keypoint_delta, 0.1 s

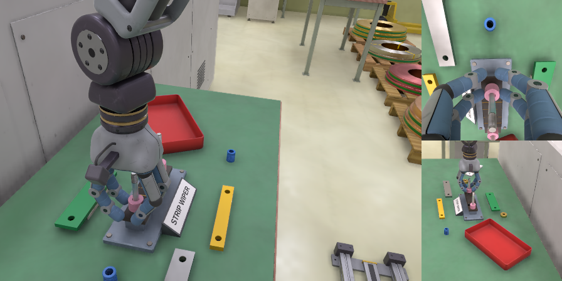R -100 368 373, -1 100 0, -98 -1 19, 11, tips 19 -14 146, 18 12 145, -18 18 146, -18 -18 146. Base. Camera 433, 3 54 84, 100 -6 0

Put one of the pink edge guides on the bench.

R500465499490500502510500498t500508496i500489495m500483493r500517493 B500500500
